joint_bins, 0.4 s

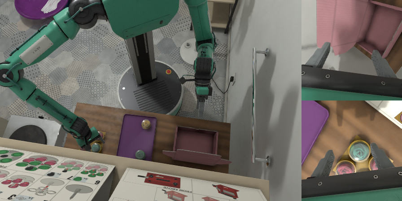R joints 61 74 -104 103 57 -36 -148, 483 -456 86, 30 8 -95, 25 -97 0, 76. L joints 16 10 -24 125 14 -86 97, 572 86 315, 67 -32 -67, -60 29 -75, 86. Torso joints 806. Base. Camera 870 -200 1380, -37 8 -92, 36 93 -6

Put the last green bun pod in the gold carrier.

123 95 141 131 95 103 183 175 128 128 128 129 128 128 128 199 128 128 128 128
